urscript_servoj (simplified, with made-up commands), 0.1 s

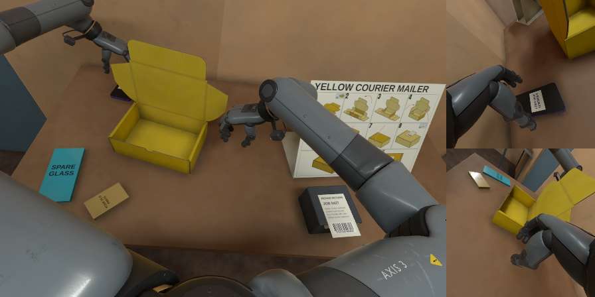R joints 61 62 -65 105 107 -56 -46, 537 -94 119, 0 0 -100, -3 100 0, 37, tips 17 20 123, 26 73 125, 6 74 125, -15 73 121. L joints 50 57 -41 51 108 -69 -69, 658 404 74, 2 -3 -100, -51 86 -3, 91, tips 16 7 123, 28 -100 125, 6 -100 125, -17 -100 122. Torso joints 644. Base. Camera 104 -195 654, 58 18 -80, 43 -90 11
right: servoj([1.0717, 1.0743, -1.1414, 1.8261, 1.8656, -0.9773, -0.8008])
right: rq_move(157)
right: set_thumb([0.017, 0.020, 0.123])
right: set_index([0.026, 0.073, 0.125])
right: set_middle([0.006, 0.074, 0.125])
right: set_ring([-0.015, 0.073, 0.121])
left: servoj([0.8671, 0.9887, -0.7189, 0.8977, 1.8772, -1.1973, -1.2015])
left: rq_move(14)
left: set_thumb([0.016, 0.007, 0.123])
left: set_index([0.028, -0.100, 0.125])
left: set_middle([0.006, -0.100, 0.125])
left: set_ring([-0.017, -0.100, 0.122])
set_torso([0.644])
set_base([0.000, 0.000, 0.0000])

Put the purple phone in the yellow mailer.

right: set_middle([0.006, 0.074, 0.124])
left: servoj([0.8554, 0.9466, -0.7140, 0.8402, 1.8634, -1.1725, -1.2506])
left: rq_move(0)
left: set_thumb([0.017, 0.013, 0.122])
left: set_index([0.029, -0.106, 0.123])
left: set_middle([0.006, -0.107, 0.124])
left: set_ring([-0.018, -0.106, 0.122])
